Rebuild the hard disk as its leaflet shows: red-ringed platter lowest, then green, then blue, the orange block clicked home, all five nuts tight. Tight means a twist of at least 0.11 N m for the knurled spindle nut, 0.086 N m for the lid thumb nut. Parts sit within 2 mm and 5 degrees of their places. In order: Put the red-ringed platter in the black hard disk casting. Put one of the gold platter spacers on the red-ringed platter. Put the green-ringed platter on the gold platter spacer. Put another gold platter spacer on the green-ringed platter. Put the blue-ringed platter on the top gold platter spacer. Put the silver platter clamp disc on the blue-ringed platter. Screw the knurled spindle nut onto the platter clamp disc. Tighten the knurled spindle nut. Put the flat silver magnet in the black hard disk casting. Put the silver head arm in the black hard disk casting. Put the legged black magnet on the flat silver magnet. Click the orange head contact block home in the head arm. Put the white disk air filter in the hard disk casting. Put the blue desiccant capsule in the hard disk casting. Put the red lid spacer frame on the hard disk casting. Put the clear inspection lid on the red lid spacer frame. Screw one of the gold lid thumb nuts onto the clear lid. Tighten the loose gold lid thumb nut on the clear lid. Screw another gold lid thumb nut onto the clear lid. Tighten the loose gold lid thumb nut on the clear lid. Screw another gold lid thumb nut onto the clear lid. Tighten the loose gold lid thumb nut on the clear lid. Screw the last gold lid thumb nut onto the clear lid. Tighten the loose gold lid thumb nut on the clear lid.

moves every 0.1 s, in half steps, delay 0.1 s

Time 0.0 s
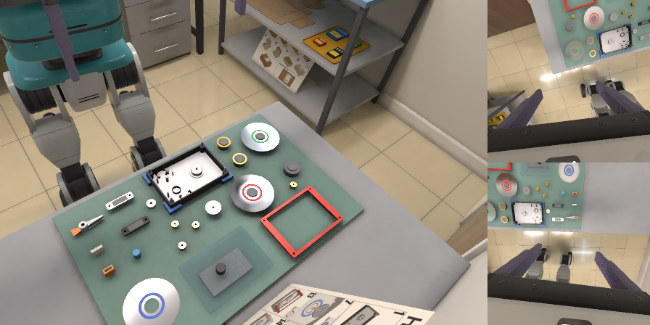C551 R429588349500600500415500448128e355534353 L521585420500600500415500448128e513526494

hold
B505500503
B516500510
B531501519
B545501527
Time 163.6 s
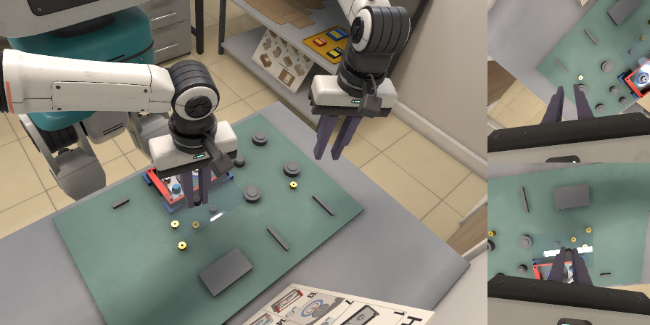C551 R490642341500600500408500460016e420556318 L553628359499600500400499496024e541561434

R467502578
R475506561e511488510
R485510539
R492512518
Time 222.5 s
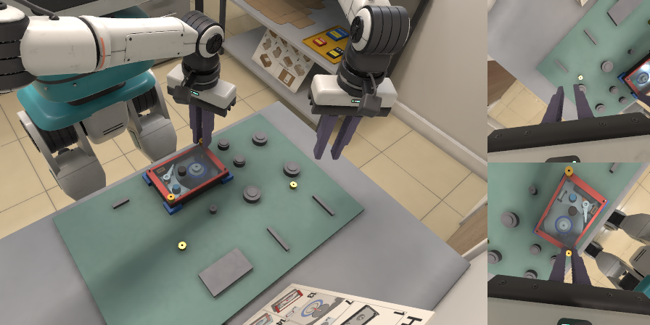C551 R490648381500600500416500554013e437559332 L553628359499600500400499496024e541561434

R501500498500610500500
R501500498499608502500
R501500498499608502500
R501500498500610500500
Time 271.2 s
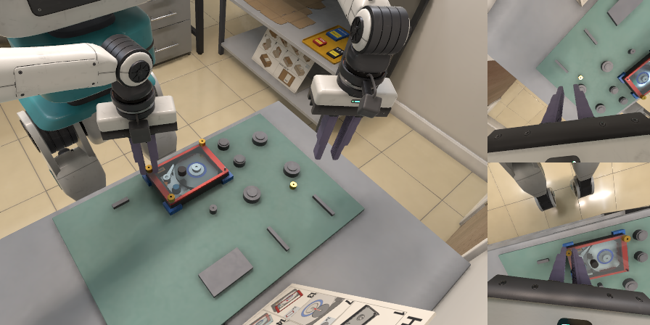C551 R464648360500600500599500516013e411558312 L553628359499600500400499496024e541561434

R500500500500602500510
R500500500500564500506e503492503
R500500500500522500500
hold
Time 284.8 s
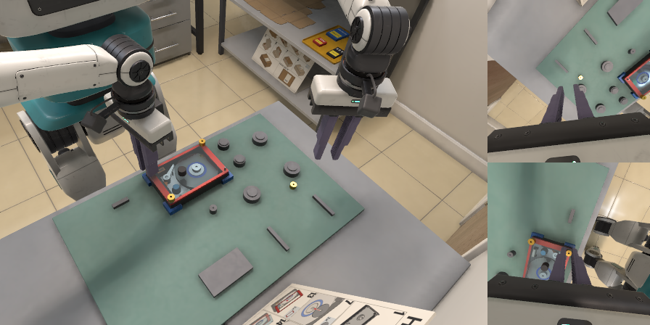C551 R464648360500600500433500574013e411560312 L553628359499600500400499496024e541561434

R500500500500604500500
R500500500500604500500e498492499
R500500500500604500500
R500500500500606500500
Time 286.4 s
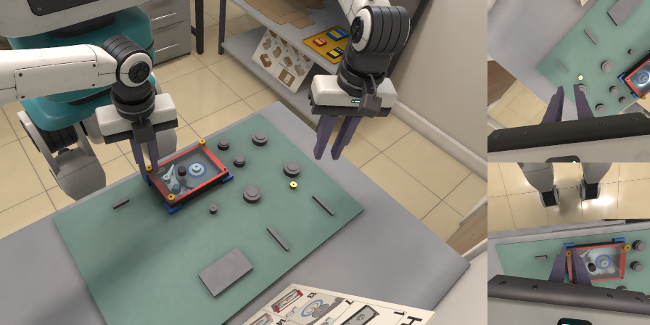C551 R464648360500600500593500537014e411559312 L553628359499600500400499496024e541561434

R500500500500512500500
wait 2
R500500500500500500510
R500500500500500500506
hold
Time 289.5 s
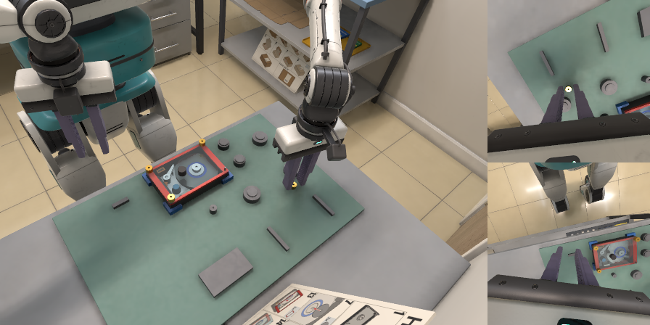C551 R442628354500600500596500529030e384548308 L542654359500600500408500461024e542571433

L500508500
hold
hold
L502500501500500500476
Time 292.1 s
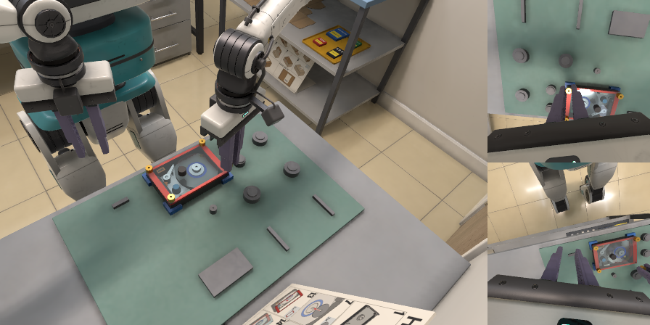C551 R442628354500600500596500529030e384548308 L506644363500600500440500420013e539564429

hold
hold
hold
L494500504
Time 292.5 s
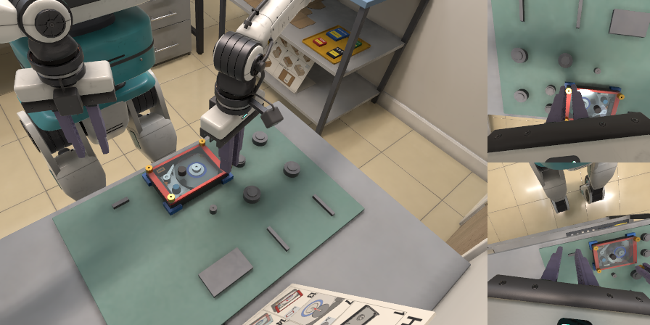C551 R442628354500600500596500529030e384548308 L506644363500600500440500420013e539564429

L489502507
L492502506
L494502504
L497504501
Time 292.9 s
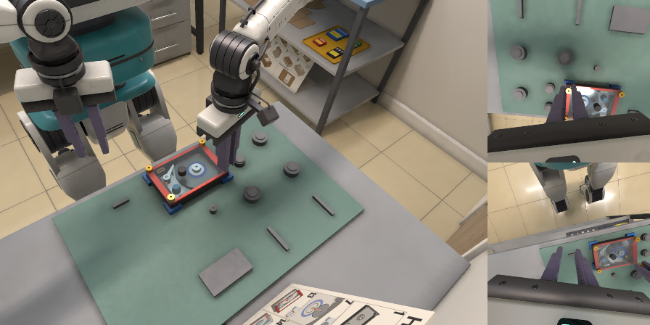C551 R442628354500600500596500529030e384548308 L504645364500600500440500420013e539564429

L500506500
L500510500
L500512500
L500510500
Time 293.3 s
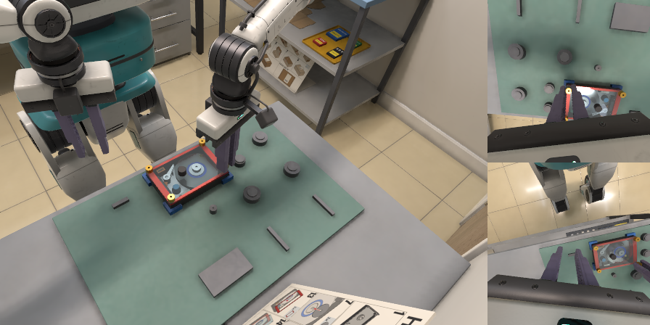C551 R442628354500600500596500529030e384548308 L504646364500600500440500420013e539565429

L500506500
hold
L500502500
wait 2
L500502500500544500500
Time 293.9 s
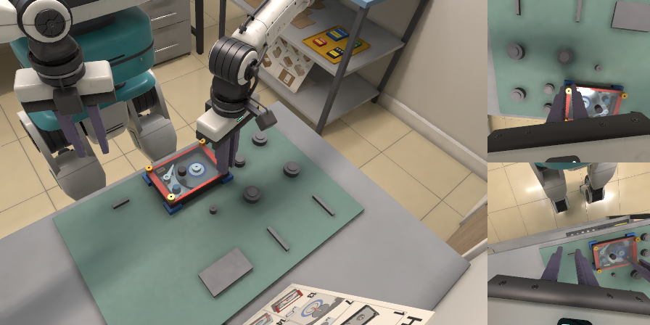C551 R442628354500600500596500529030e384548308 L504647364500600500440500420013e540566429

L500502500500588500500e500498500
L500502500500604500500
L500502500500606500500
L500502500500606500500e500502500
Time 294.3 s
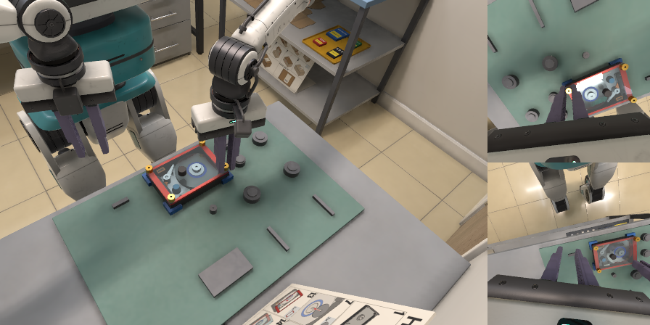C551 R442628354500600500596500529030e384548308 L504647364500600500404500471013e540566429

L500502500500604500500
L500502500500604500500
L500502500500606500500e500500500
L500502500500606500500
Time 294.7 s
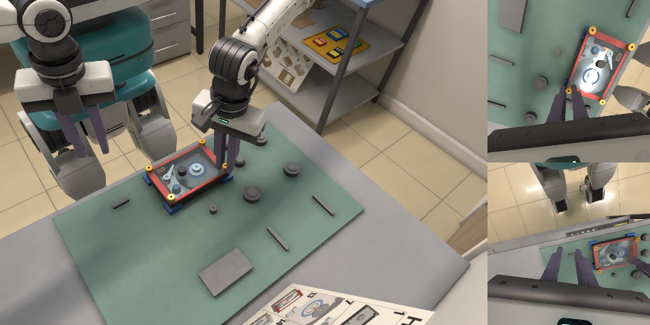C551 R442628354500600500596500529030e384548308 L504647364500600500412500548013e540567429

L500500500500606500500
L500500500500606500500e501500503
L500500500500606500500
L500500500500604500500
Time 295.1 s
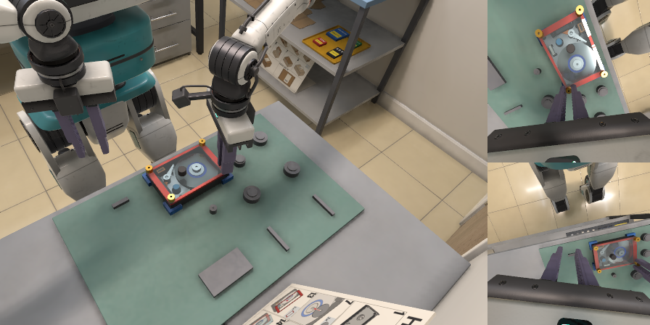C551 R442628354500600500596500529030e384548308 L504647364500600500484500599013e540567429

L500500500500604500500e500498500
L500500500500606500500
L500500500500606500500
L500500500500604500500
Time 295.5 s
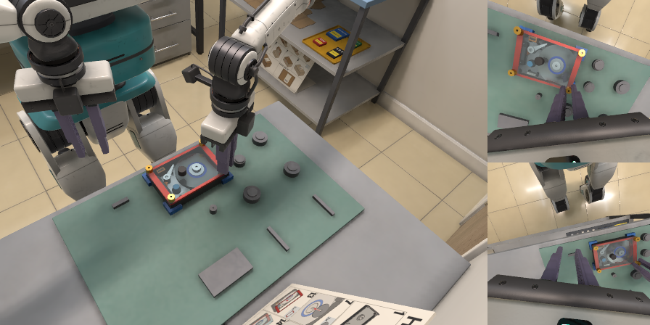C551 R442628354500600500596500529030e384548308 L504647364500600500551500586013e540567429

L500500500500604500500e501498503
L501500498500606500500
L501500498500606500500
L500500500500606500500e501498503
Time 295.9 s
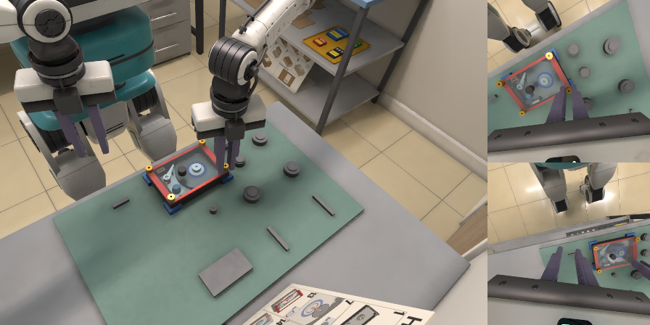C551 R442628354500600500596500529030e384548308 L504647364500600500599500513013e540568429

L500500500498598499510
L500500500500562500506
L500500500500522500500
hold
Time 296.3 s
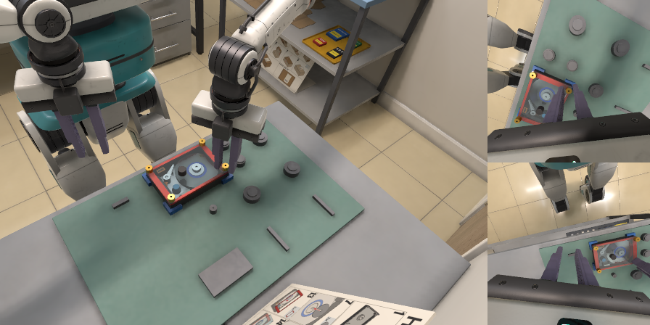C551 R442628354500600500596500529030e384548308 L504647364500600500594500466023e540568429

hold
L500500500
L500500500500492500500
L500500500500454500500
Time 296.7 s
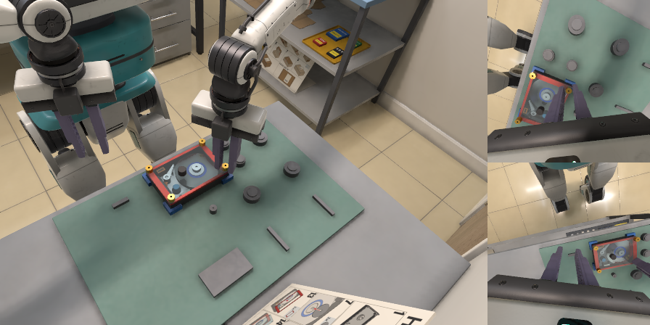C551 R442628354500600500596500529030e384548308 L504647364500600499594500467019e540568429

L500500500500412500500e500496500
L500500500500394500500
L500500500500390500500
L500500500500390500500e501496503
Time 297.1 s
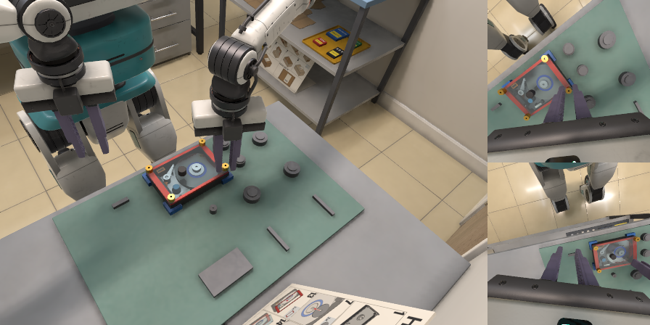C551 R442628354500600500596500529030e384548308 L504647364500600500595500531019e540567429

L500500500500390500500
L498500499500390500500
L500500500500390500500e501496503
L500500500500390500500
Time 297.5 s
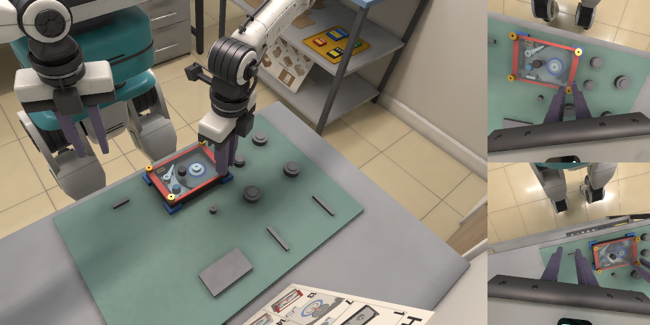C551 R442628354500600500596500529030e384548308 L504648364500600500541500591019e540568429

L500500500500390500500
L500500500500392500500e501496503
L500500500500392500500
L500500500500390500500
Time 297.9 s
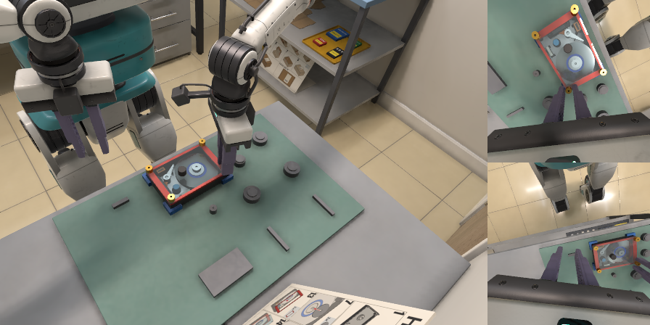C551 R442628354500600500596500529030e384548308 L504647364500600500460500592019e540567429

L500500500500390500500e501496503
L500500500500390500500
L501500498500390500500
L500500500500390500500e501496503
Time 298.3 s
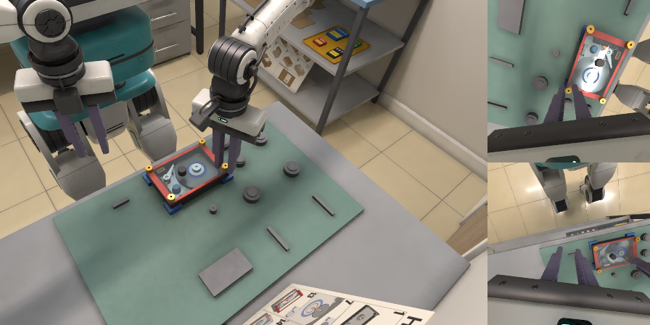C551 R442628354500600500596500529030e384548308 L504647364500600500405500532019e540566429

L500500500500390500500
L498500499499392502500
L500500500499392502500e501496503
L500500500500390500500
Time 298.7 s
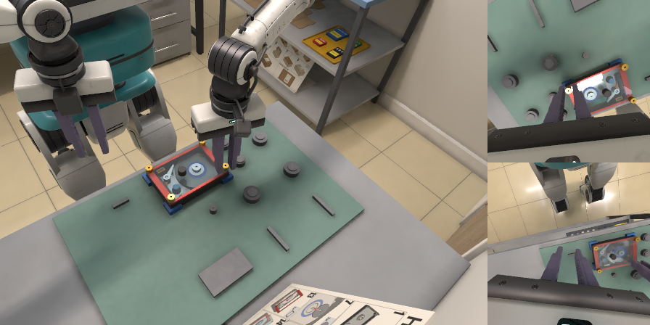C551 R442628354500600500596500529030e384548308 L504648364500600500412499452019e540566429

L500500500500390500500
L500502500500390500500e498494499
L500500500500390500500
R500498500 L500498500500390500500
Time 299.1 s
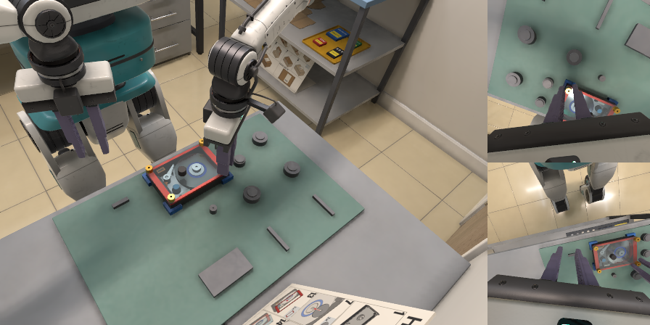C551 R442628355500600500596500529030e384548308 L504648364500600500477500403019e539565428

L500498500499390502500
L500502500499390502500e501494503
L500500500500398500500
L500500500500438500500
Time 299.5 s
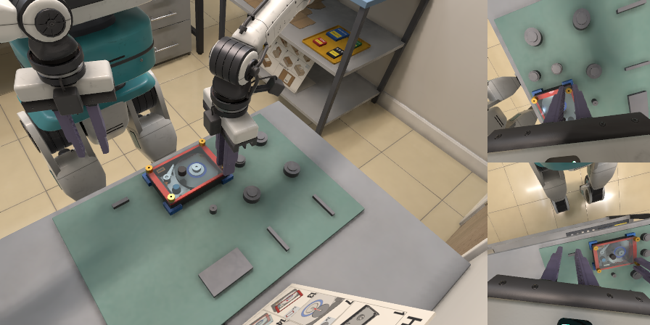C551 R442627354500600500596500529030e384548308 L504647364500600500557500418019e539565429

L500500500500478500500
hold
L500500500500500500481
hold
hold
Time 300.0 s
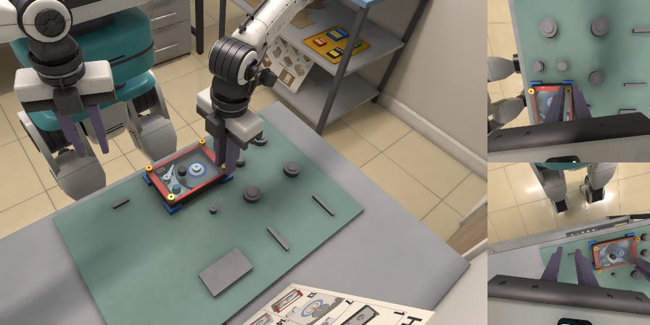C551 R442628355500600500596500529030e384548308 L504647364500600500571500430019e539564428

hold
hold
hold
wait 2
L500500500500548500500
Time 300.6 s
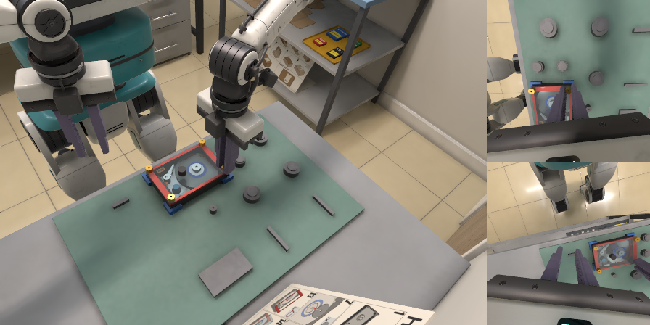C551 R442628355500600500596500529030e384548308 L504648364500600500571500430013e539564428

L500500500500594500500
L500500500500608500500e500500500
L500500500500608500500
L500500500500610500500
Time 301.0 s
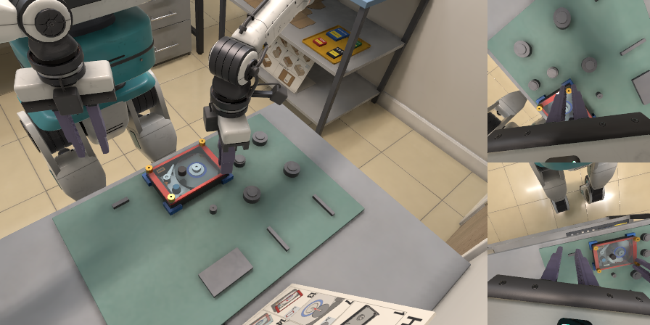C551 R442628354500600500596500529030e384548308 L504648364500600500513500401013e539565429

L500500500500610500500e500502500
L500500500498610499500
L500500500498610499500
L500500500500610500500e500500500
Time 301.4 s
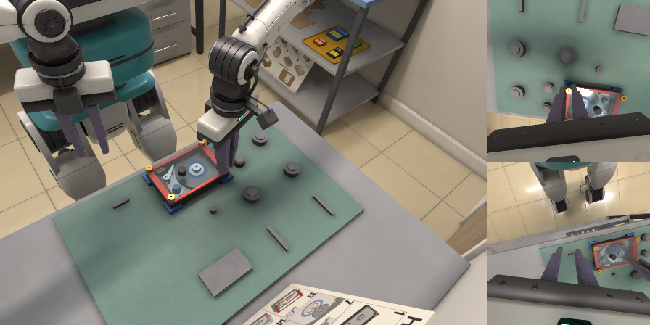C551 R442628355500600500596500529030e384548308 L504648364500600499435499424013e540566429

L500500500501610498500
L500500500501610498500
L500500500500608500500e500500500
L500500500500608500500
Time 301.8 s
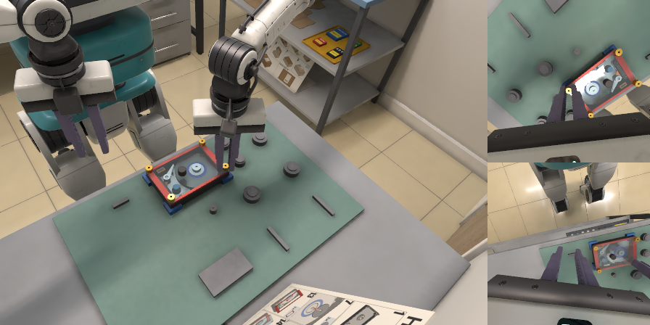C551 R442628354500600500596500529030e384548308 L504648364500600499400500497013e540566429

L500500500501610498500
L500500500501610498500
L500500500500610500500e499500497
L500500500500610500500
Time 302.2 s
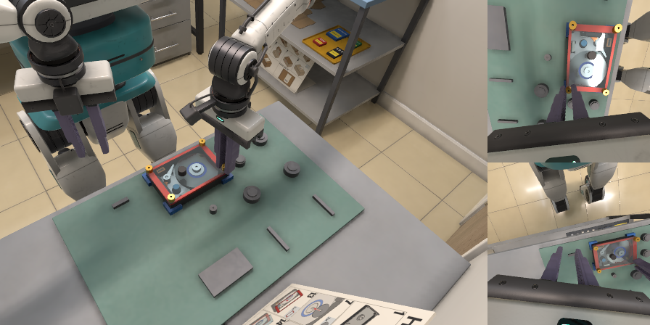C551 R442628355500600500596500529030e384548308 L504648364500600500430500572013e540567429

L500500500500610500500
L500500500500610500500e501498503
L500500500500610500500
L500500500500610500500
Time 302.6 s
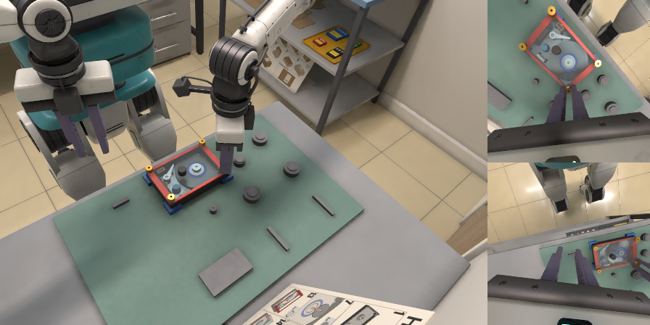C551 R442628355500600500596500529030e384547308 L504648364500600500507500600013e540567429

L500500500500610500500e501500503
L500500500500610500500
L500500500500610500500
L500500500500608500500e501498503
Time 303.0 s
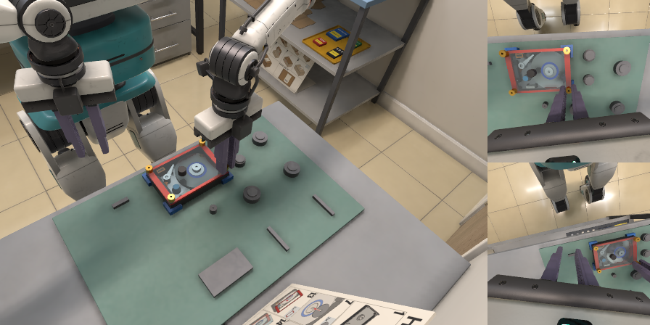C551 R442628355500600500596500529030e384548308 L504648364499600500579500562013e540567429

L500500500498608499500
L500500500498610499500
L500500500500602500510
L500500500501564498506e500496500
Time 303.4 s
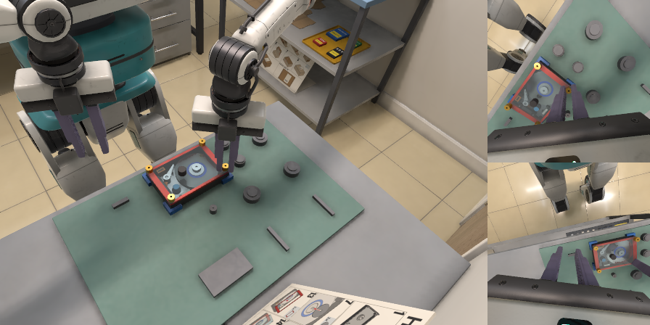C551 R442628355500600500596500529030e384548308 L504648364500600499599500485013e540568429

hold
L500500500500504500500
hold
hold
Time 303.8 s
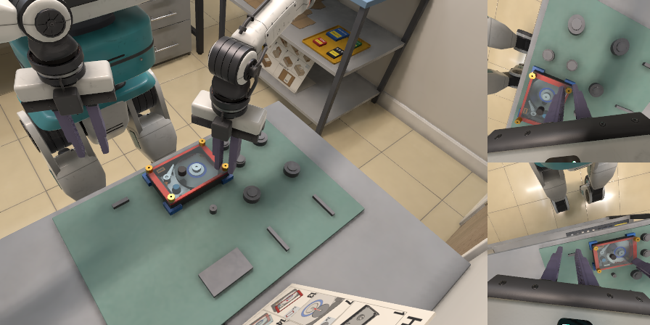C551 R442628355500600500596500529030e384548308 L504648364500600499594500466019e540567429

L500500500500492500500
L500500500500452500500
L500500500500412500500
L500500500500394500500e500498500
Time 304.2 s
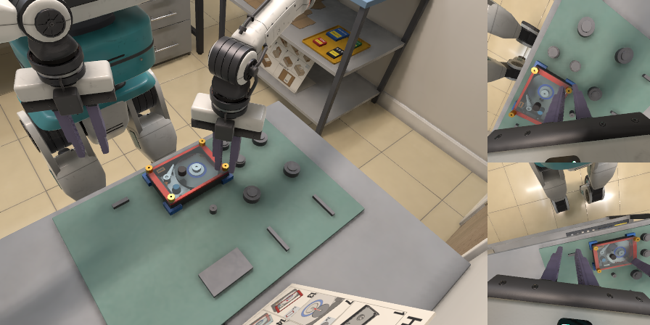C551 R442628355500600500596500529030e384548308 L504648364500600500600500490019e540568429

L500500500500390500500
L500500500500390500500e500496500
L500500500500390500500
L500500500500390500500e501494503
